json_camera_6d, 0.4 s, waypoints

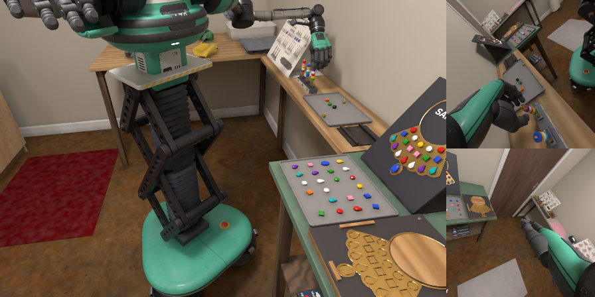R -222 -162 394, 4 83 55, 70 37 -61, 30, tips 55 104 74, 27 143 97, 5 153 102, -18 145 97, -40 123 85. L 402 -364 1280, 5 84 55, -7 -54 84, 26, tips 15 -27 124, 21 -67 125, 4 -67 125, -13 -67 122, -28 -69 109. Base. Camera 1334, -4 -84 -55
{"right": {"position": [-0.222, -0.162, 0.394], "rotation": [0.715, -0.412, 0.565, 0.697, 0.370, -0.614], "gripper": 0.030, "thumb": [0.055, 0.104, 0.074], "index": [0.027, 0.143, 0.097], "middle": [0.005, 0.153, 0.102], "ring": [-0.018, 0.145, 0.097], "little": [-0.040, 0.123, 0.085]}, "left": {"position": [0.402, -0.364, 1.280], "rotation": [-0.996, 0.078, -0.036, -0.072, -0.545, 0.836], "gripper": 0.026, "thumb": [0.015, -0.027, 0.124], "index": [0.021, -0.067, 0.125], "middle": [0.004, -0.067, 0.125], "ring": [-0.013, -0.067, 0.122], "little": [-0.028, -0.069, 0.109]}, "base": [0.000, 0.000, 0.000]}

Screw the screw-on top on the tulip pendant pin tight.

{"right": {"position": [-0.223, -0.162, 0.394], "rotation": [0.715, -0.412, 0.564, 0.697, 0.369, -0.614], "gripper": 0.029, "thumb": [0.055, 0.104, 0.074], "index": [0.027, 0.143, 0.097], "middle": [0.005, 0.153, 0.101], "ring": [-0.018, 0.144, 0.098], "little": [-0.040, 0.123, 0.085]}, "left": {"position": [0.401, -0.364, 1.282], "rotation": [-0.829, 0.339, -0.444, -0.556, -0.430, 0.711], "gripper": 0.025, "thumb": [0.015, -0.026, 0.124], "index": [0.021, -0.068, 0.125], "middle": [0.004, -0.066, 0.125], "ring": [-0.013, -0.067, 0.122], "little": [-0.028, -0.069, 0.109]}, "base": [0.000, 0.000, 0.000]}
